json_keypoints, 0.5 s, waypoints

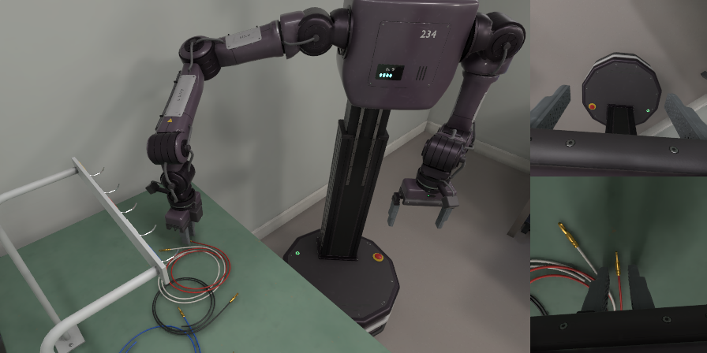R 355 -539 23, 0 0 -100, -97 24 0, 21. L 357 47 120, 0 0 -100, 0 -100 0, 110. Camera 1001 -313 741, -79 -3 -61, -5 100 2
{"right": {"points": [354.7, -539.2, 143.2, 374.6, -543.7, 23.2, 334.4, -533.8, 23.3]}, "left": {"points": [357.1, 47.0, 239.7, 356.9, -17.7, 119.5, 356.9, 112.3, 119.8]}}

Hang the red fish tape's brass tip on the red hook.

{"right": {"points": [354.0, -538.7, 130.9, 371.0, -542.7, 10.9, 336.8, -534.3, 11.0]}, "left": {"points": [357.0, 47.2, 239.4, 356.9, -17.7, 119.3, 356.9, 112.3, 119.5]}}
